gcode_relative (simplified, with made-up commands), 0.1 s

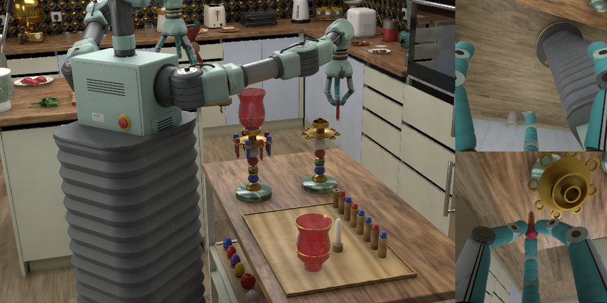R 631 -409 310, 0 0 -100, 0 100 0, 13, tips 0 -14 146, 13 7 146, -14 8 146. L 432 136 449, 0 0 -100, 0 -100 0, 142, tips 0 82 147, 71 -41 147, -71 -41 147. Base. Camera -1265 -1237 883, 77 53 -34, 55 -83 -4

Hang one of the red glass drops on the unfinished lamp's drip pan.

T1 G91 G1 X-2.2 Y11.7 Z-3.5 A0.1 B-0.1 C-1.4 S0.0
